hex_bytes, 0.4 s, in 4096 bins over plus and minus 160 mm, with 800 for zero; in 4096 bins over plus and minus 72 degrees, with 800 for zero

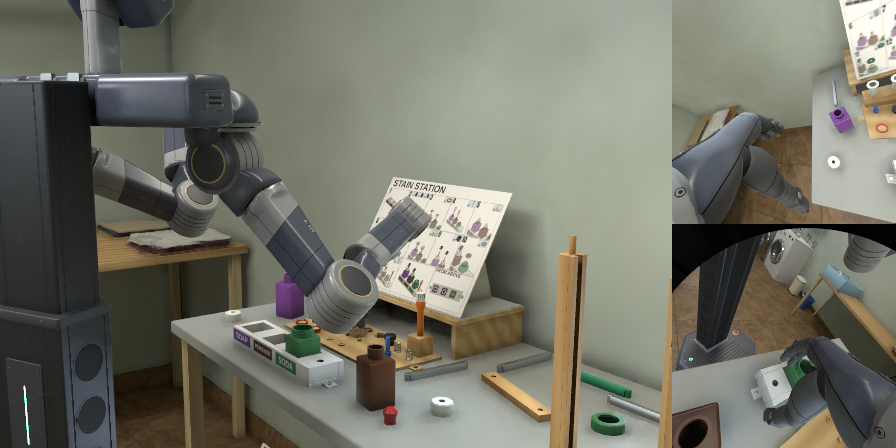R 4 423 1386, -9 99 -7, -97 -8 23, 73, tips 15 3 124, 24 90 125, 6 91 125, -10 41 64, -22 39 59. L -300 236 1802, 0 100 0, -45 0 -89, 96, tips 15 12 123, 21 -106 124, 4 -106 125, -13 -107 122, -28 -104 102. Base. Camera 564, 0 17 99, 100 0 0

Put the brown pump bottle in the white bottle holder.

A7351F81D8757B65003E68008008008008008008008008008007F48188008008007FB800801800800800000800800800800800800800800800800800800800800800800800800
